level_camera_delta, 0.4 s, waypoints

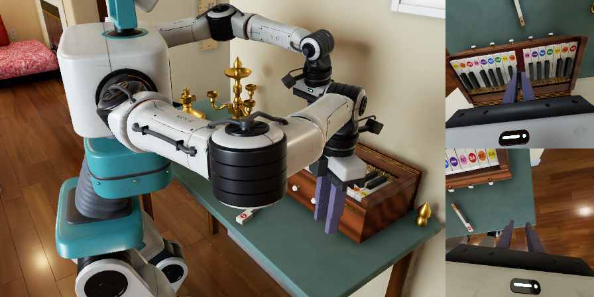R 202 510 612, 0 100 0, 29 0 -96, 32. L 248 481 924, 12 99 10, -56 -1 83, 11. Base. Camera 658, -1 48 87, 100 2 0

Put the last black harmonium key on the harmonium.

R500500500501499500500 L500511500500500499489 B500500500
